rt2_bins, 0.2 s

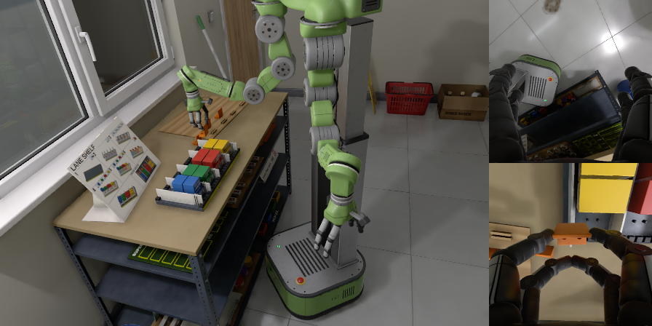R 398 -375 154, -6 4 -100, 60 80 0, 39, tips 18 -26 146, 18 30 146, -18 6 141, -18 -4 141. L 212 528 143, 0 0 -100, 97 26 0, 126, tips 18 74 147, 18 -74 147, -18 -74 147, -18 74 147. Base. Camera 667 1171 957, -24 -79 -56, -93 35 -10

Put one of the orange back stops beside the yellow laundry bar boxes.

0 141 151 114 130 129 122 206 128 127 128 128 128 128 128 128 128 128 128 129 128 128 128 128 128 128 0 128 128 128 128 128 128 128 128 128 128 128 128 128 128 128
